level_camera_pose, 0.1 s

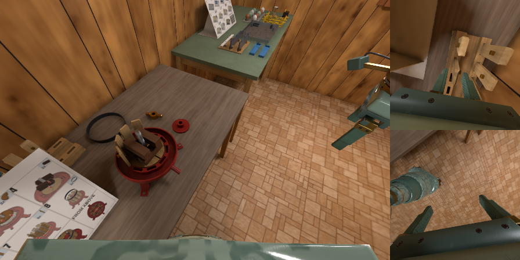R 376 307 234, -1 100 1, 72 0 69, 110. L -606 503 172, -1 100 0, -93 -1 38, 34. Base. Camera 630, 0 80 61, 100 0 0
R594577308499600501572500569110 L349626293499600500407499538034 B500500500

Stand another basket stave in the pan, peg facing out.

L349626293499600500407499538000
